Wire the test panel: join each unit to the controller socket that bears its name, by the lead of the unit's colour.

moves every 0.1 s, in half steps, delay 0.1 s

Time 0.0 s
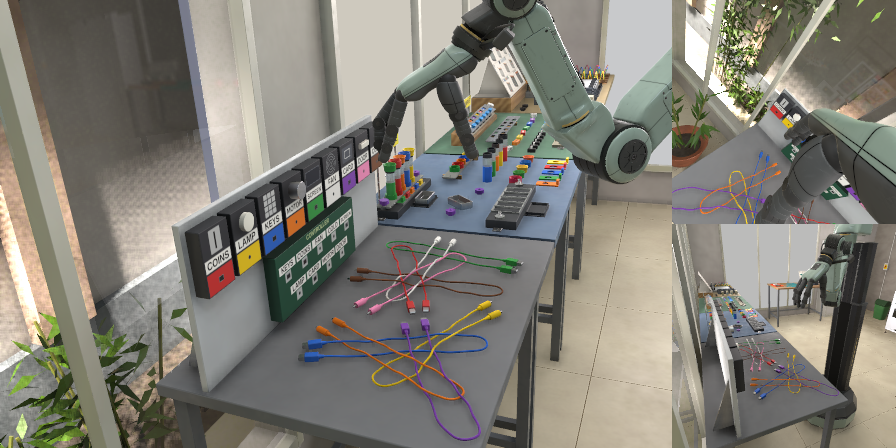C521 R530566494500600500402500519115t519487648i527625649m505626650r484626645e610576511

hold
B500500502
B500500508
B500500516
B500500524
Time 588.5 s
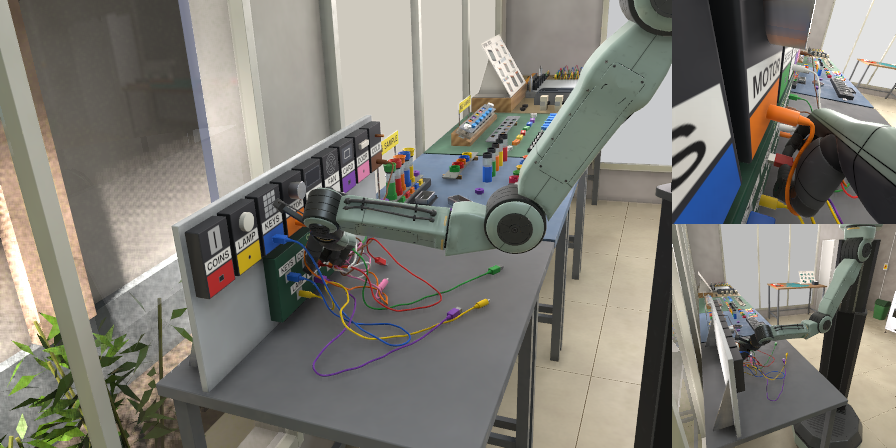C521 R475648567461589524552500585002t520541627i524570631m508554575r487551567e568601503

R487498503504500505500t506529483i506472479
R483498504506500508500i507471479
R478498505506500508500t507529482i506470478
R474498506505500506500i507470478m500500499
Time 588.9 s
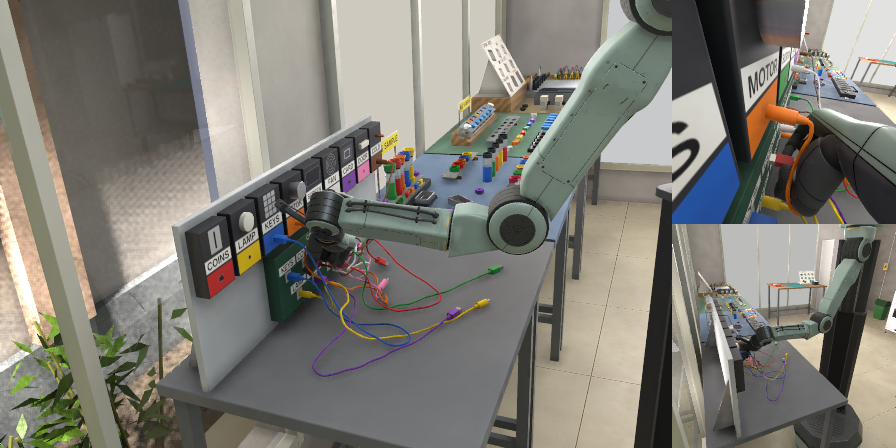C521 R475648568457586527552500585001t519542627i524570631m508554576r487551567e569602503

R471500506504498505500
R469498507
R467498507503500503500
R465498508
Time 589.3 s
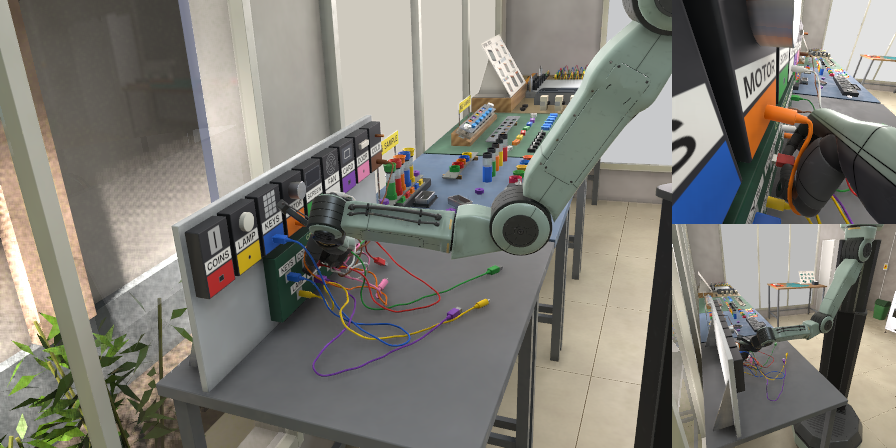C521 R473648568455585528552500585000t517543626i524571632m508554575r487551567e569602503

hold
hold
hold
hold
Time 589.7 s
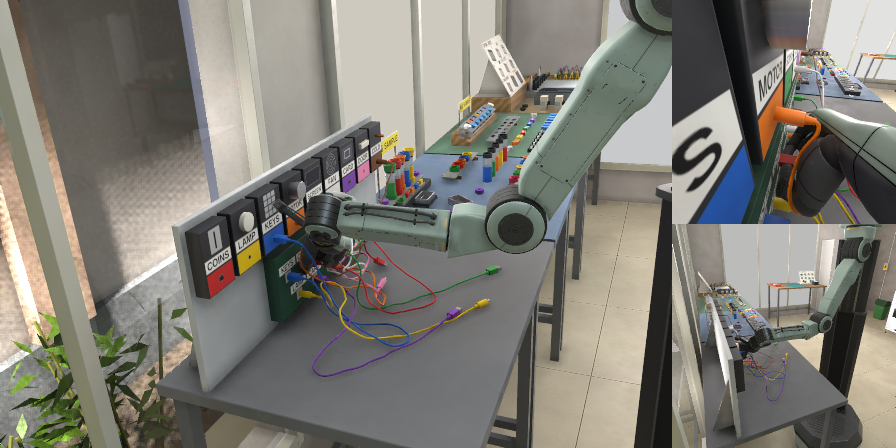C521 R471648569454584528552500585000t518543627i524571631m508554575r487551567e568601503

hold
R484500500
R487500500t508525486i506471481
R493500501t508522489i506474484m500501499r499501499
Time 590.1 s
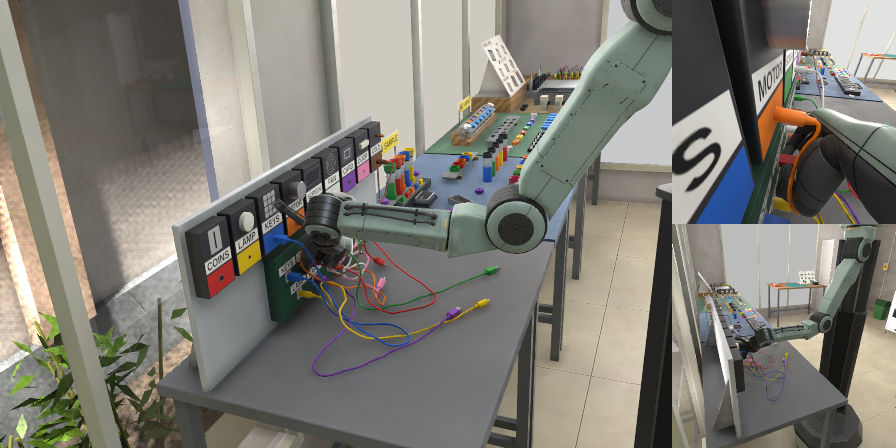C521 R471648569453584528552500585000t518543627i524571631m508554575r487551567e568601503

R498500501t507518491i505478487
R500500500t506514493i504481490m500501498r500501499
R501500502t505511496i503486493m500500499
Rt504509497i502487494m500499500
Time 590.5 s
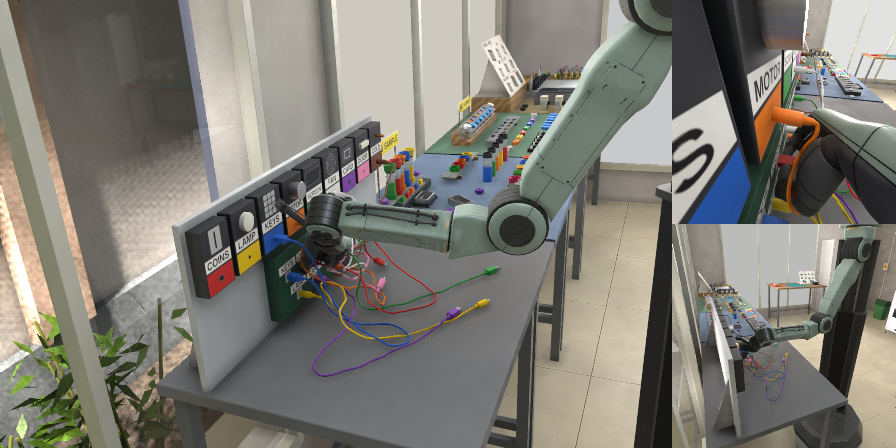C521 R472648569453584528552500585001t519542628i524570632m508555574r486552566e569602503

Rt504509497i502489494m500499501r500500501
R500502500t504508497i502489495
Ri502490495m500500501r500499501
Rt504507497
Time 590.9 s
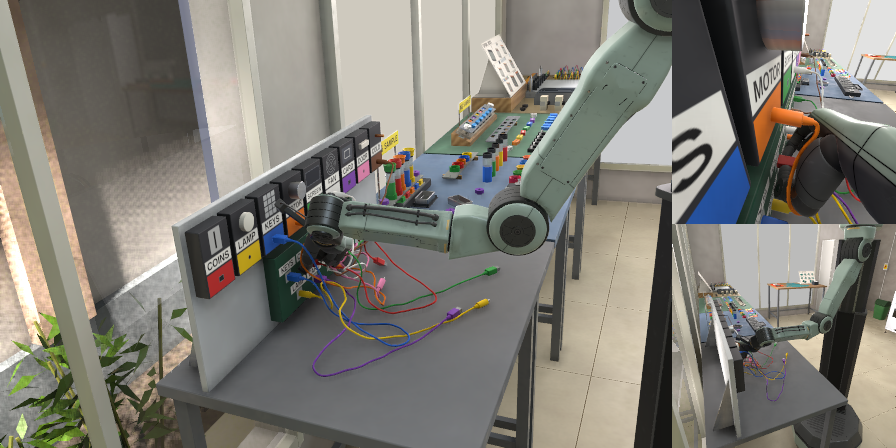C521 R472647569454584528552500585002t519541628i524570632m508554575r486552567e569602503

Rt504507498i502491495m500500501r500499501
Rt503502499i501497497m500499505r500498504
Rt502496500i499505498m500498509r500499506
Rt502493501i498508499m500499508r500496509
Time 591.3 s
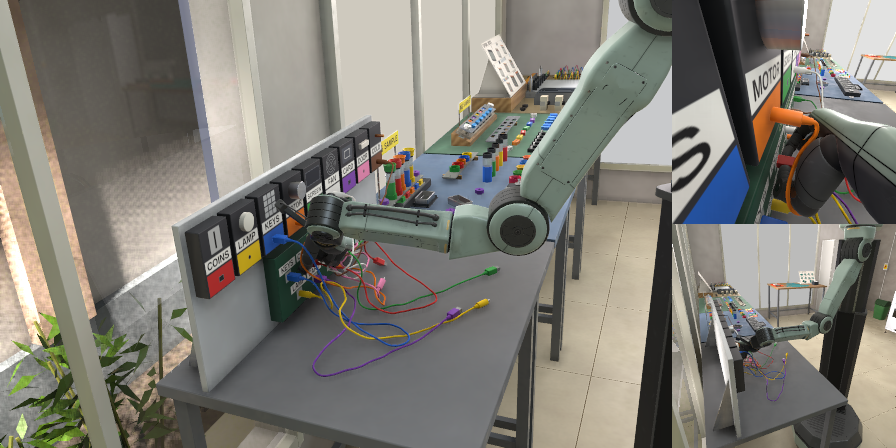C521 R472648569454584528552500585002t520541628i525570632m508554577r486551568e569602503

Ri499508499m500500507r500498510
Rt501495501m500500506r500500510
Rt501497500i500501500
Rm500500503r500501504
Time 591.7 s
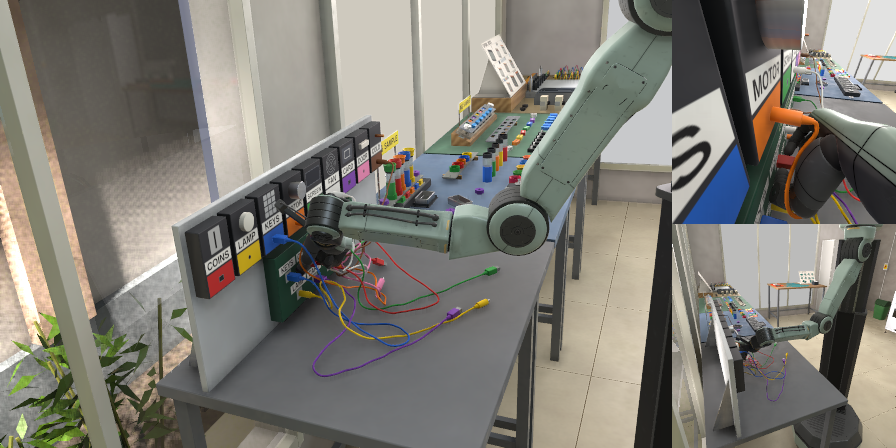C521 R472647569454584529552500585013t522533629i523579630m508552587r487548581e569602503

R498502501m500501503r500501502
Rr500501501
R500502500r500500499
R504498499t500501500
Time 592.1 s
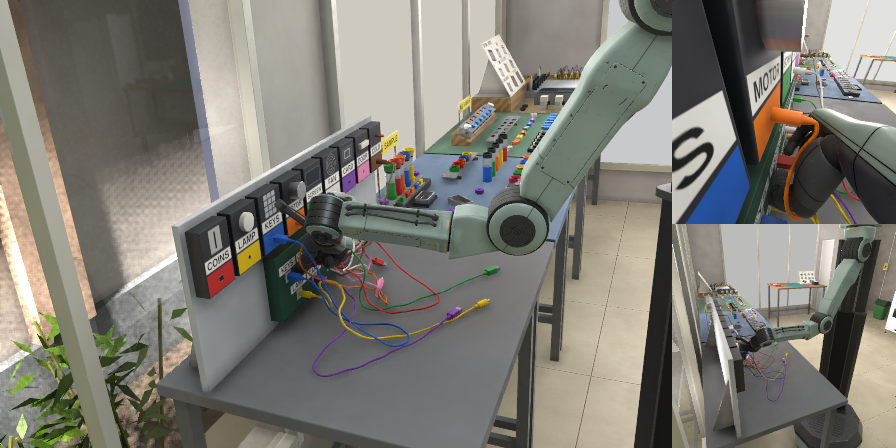C521 R472647569454584529552499585014t523532629i523579631m508553589r487549583e569602503

R512492498m499500502r500500498
R519482495t500501500
R525472492t500501500m500500499r500500499
R533466493497498500500r500500499
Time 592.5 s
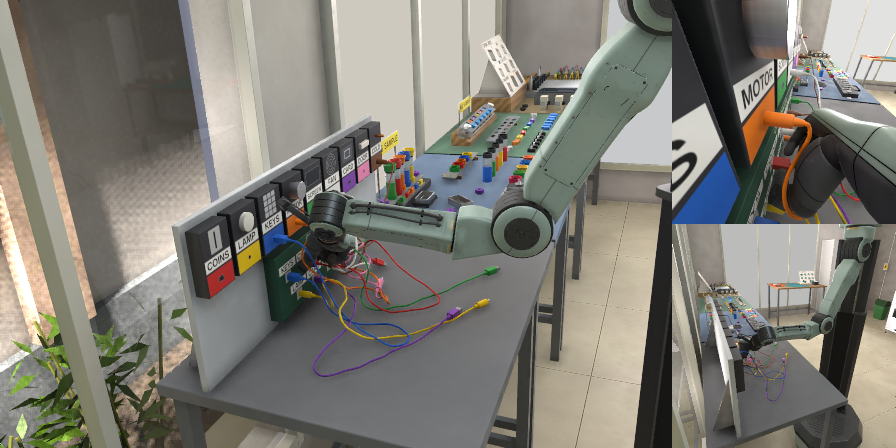C521 R475645568454584529552499585013t523533629i523579631m507553591r487549581e571604502

R539462494497500497500
R542458497496500495500
R544458497495500494500
R550458501495500491500
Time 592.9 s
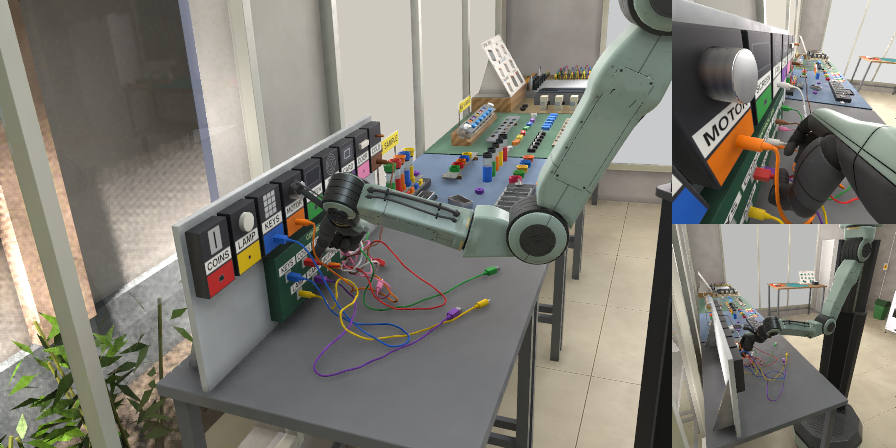C521 R483637566455585526552500586013t523534629i523579631m508553590r487549580e577606501

R555460504494498489500
R562462506493496488500
R569468505494496487500
R578478500493494485500
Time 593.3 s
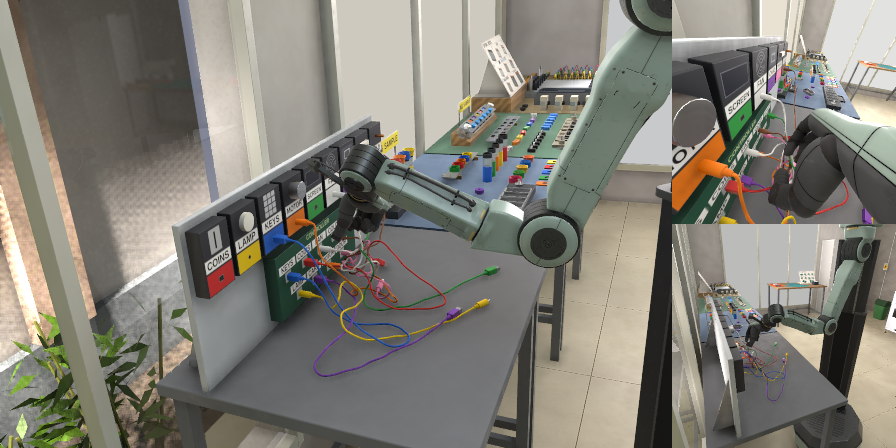C521 R496628567461590522550501587013t523534629i523579631m508553590r487549580e583608501

R584488498492492484500
R586492497492492484500
R577496496493492485500
R554498497495494488500
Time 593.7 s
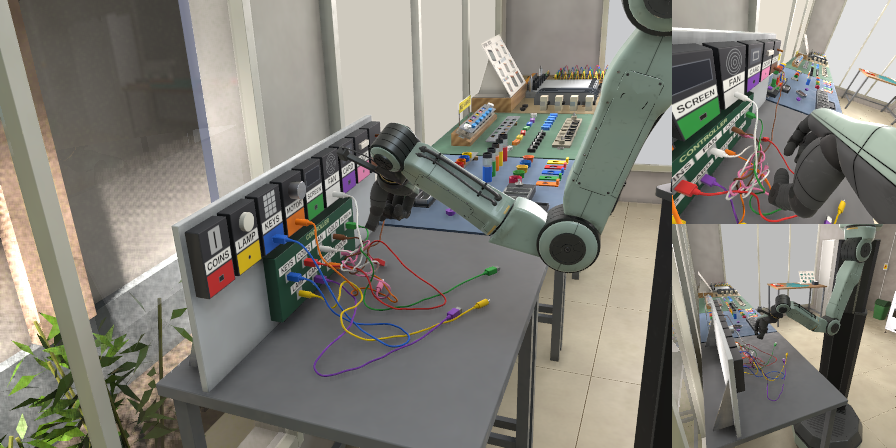C521 R514625566470594514545501589013t523534629i523579631m508553590r487549580e592611500

R533500499498498491500
R513500500
R502500499499500498500
hold
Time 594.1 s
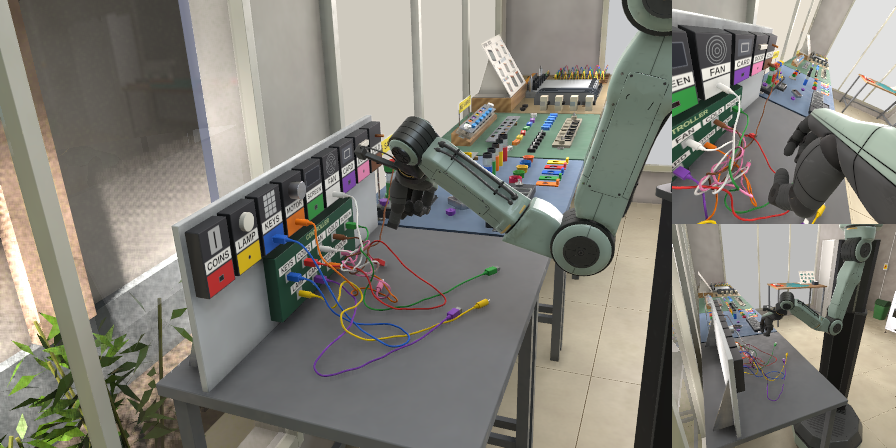C521 R523624565476596511542500591013t523534629i523579631m508553590r487549580e596612500

R500500500
R501502504498502501500
R500508513495506504500
R499516524489514512500
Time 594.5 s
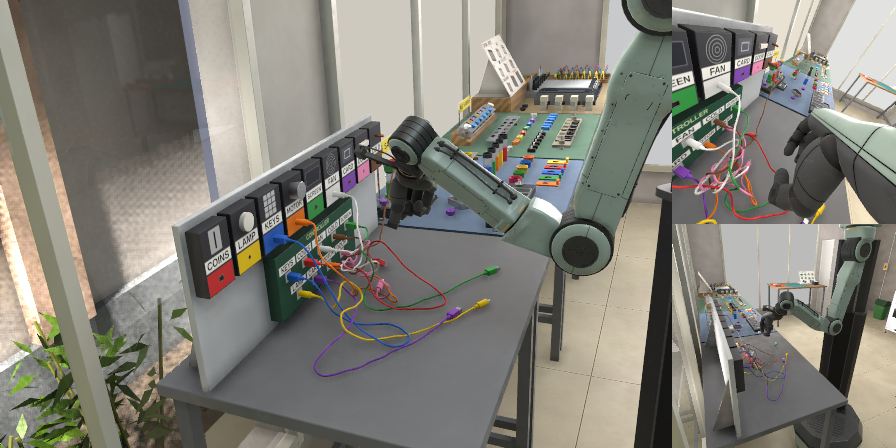C521 R523625566475596510543502590013t523534629i523579631m508553590r487549580e596612500

R499524540482522520500
R499530552478528526500
R499534555477532529500
R499530550480530527500
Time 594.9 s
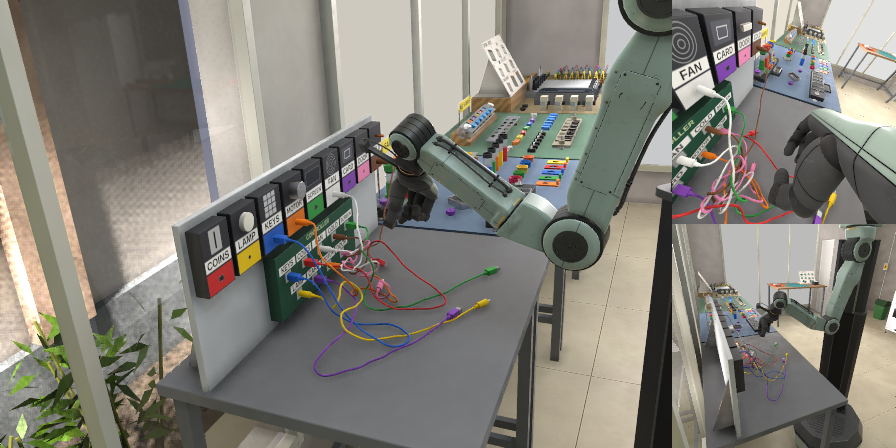C521 R522630574463593503555519581013t523534629i523579631m508553590r487549580e594611504

R500520534487522519500
R500510518493514511500
R501504507497506505500
hold
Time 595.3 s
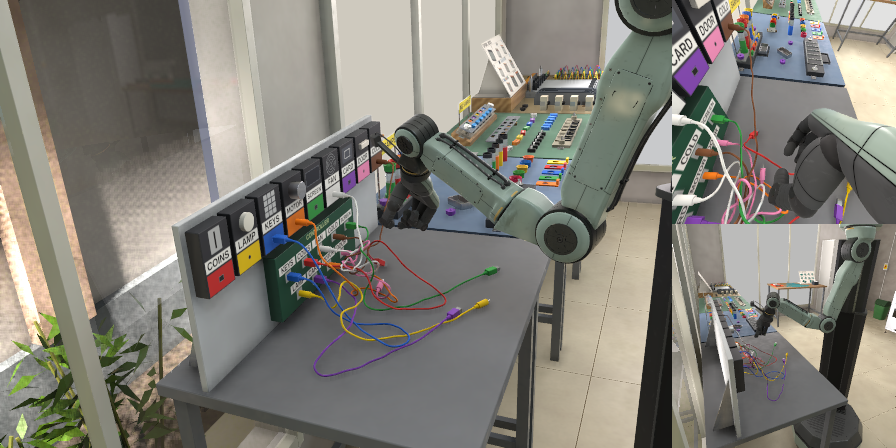C521 R521634582450586500564537567013t523534629i523579631m508553590r487549580e594611509

R500500500
hold
R500502500t500502500i500497500
R498508501t500501500i500499500
R497516505501502502500t500503499i501497499m500500498r500500498
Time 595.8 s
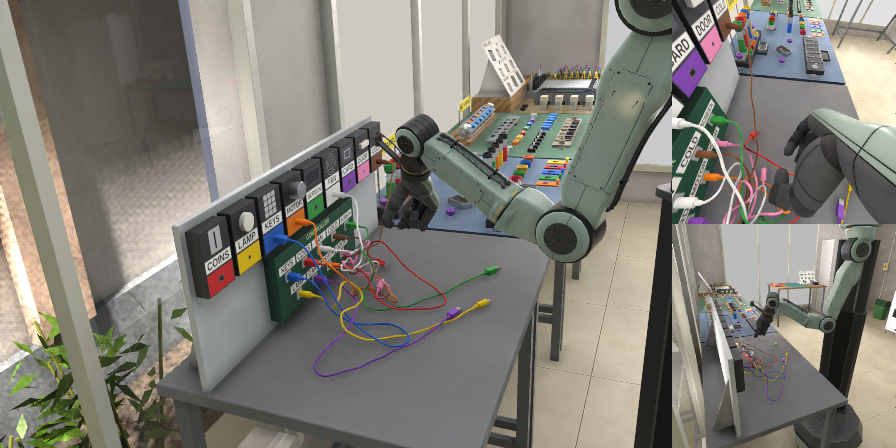C521 R521635582449586500564537567011t523535629i523577631m508553590r487549580e594611509

R494528508500506503500t499501500i500498500m500499500r500499500
R490536510497508503500t499500500i500499500
R489538512497506503500t500502499i500497499m500500499r500500499
R490538510500506503500t500501500i500499500m500501500r500501500
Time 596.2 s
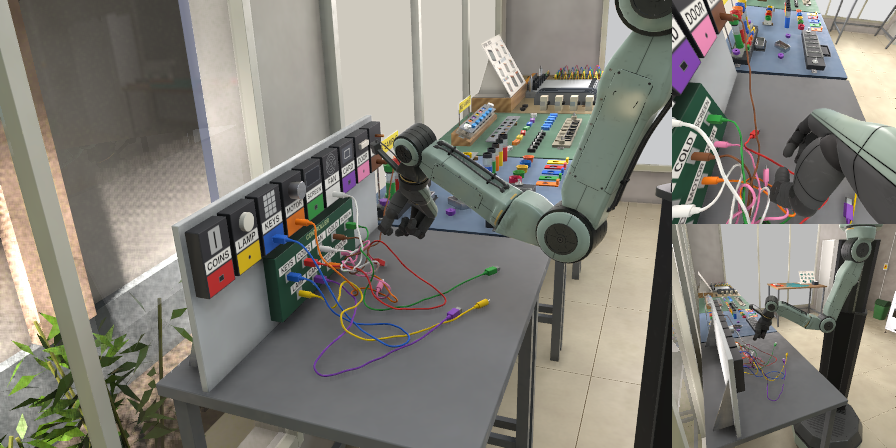C521 R519641584448585501566539564009t522536629i524576630m508552590r487548580e594611509

R494532508i500499500
R494526502t500500501i500501501m500500501r500500501
R496522501
R496518501
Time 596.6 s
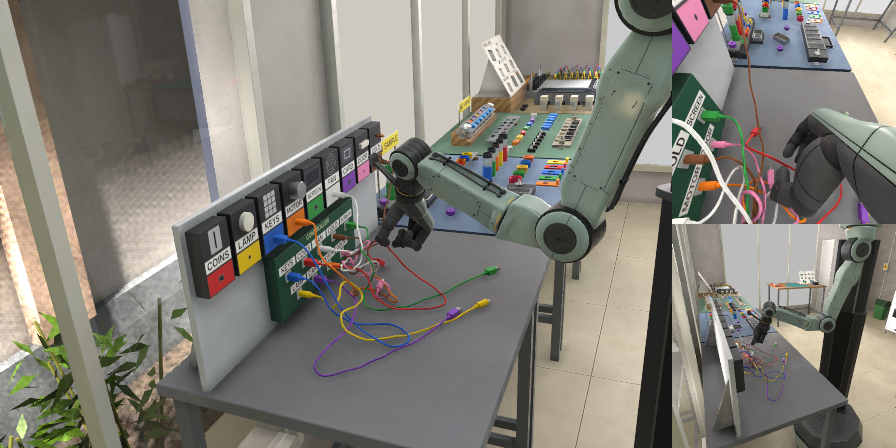C521 R518648585447585502567540563008t522537629i524575630m508553589r487549580e594611509

R496512501
R497508500
hold
hold
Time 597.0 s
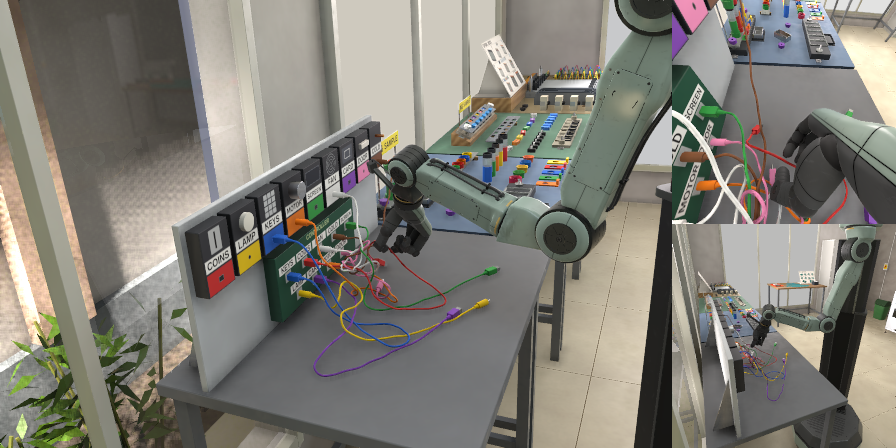C521 R517651586447585503567540563008t522537629i524575631m508552589r487549580e594611509

R500498500498500501500
hold
hold
R500502500t500503500i500497500
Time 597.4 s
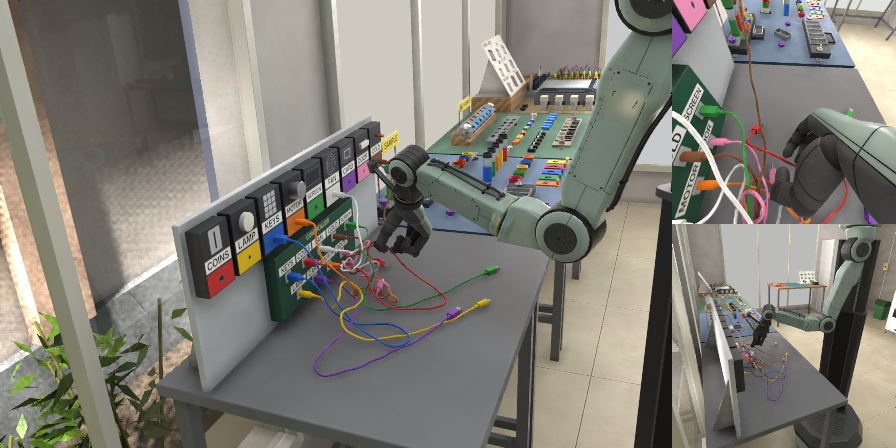C521 R517651586447585502567541563008t522537629i524575631m508552589r487549580e594611509

R501504502t500505500i500495500
Ri500495500
Rt500503500i501494500
Rt500503500i501494500
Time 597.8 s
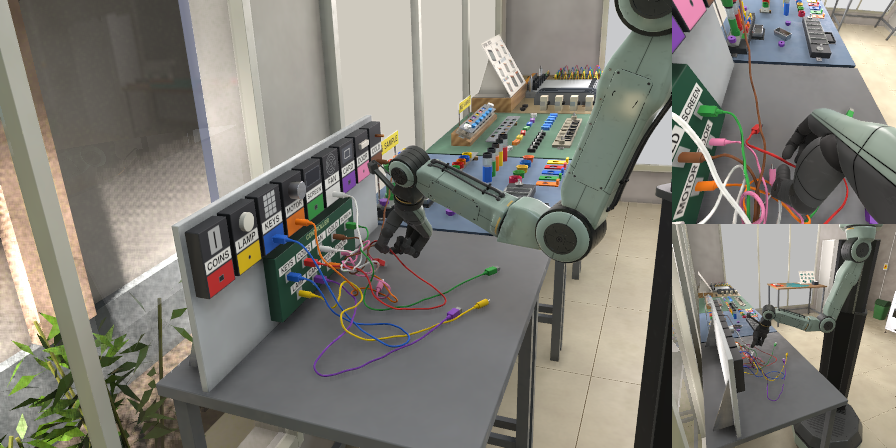C521 R517651586447585502567541563001t522541629i524570631m508552589r487549580e594611509

Rt500503500i501494500
Rt500504500i500495500
Rt500504500i500495499
Rt500505499i501495498
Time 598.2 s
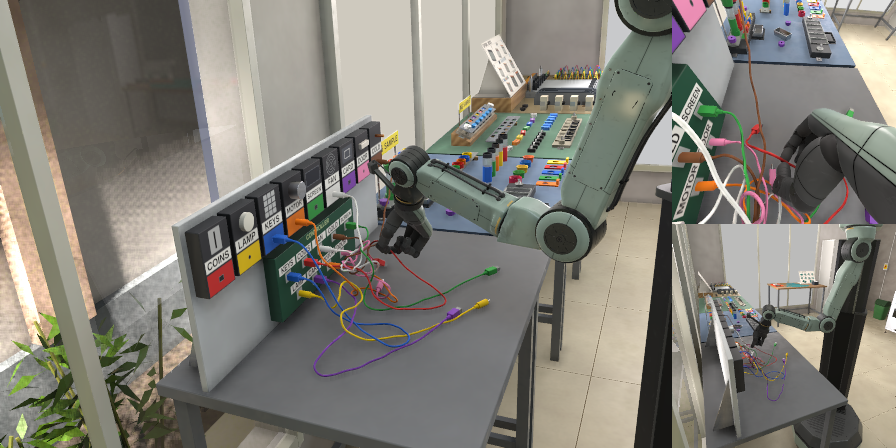C521 R517651586447585502567541563000t522544630i525564632m508552589r487549580e594611509

Rt500501499i500498499
Rt500504497i501495497m500500499r500500499
Rt500507496i501493496m500500496r500500496
Rt501509495i502491495
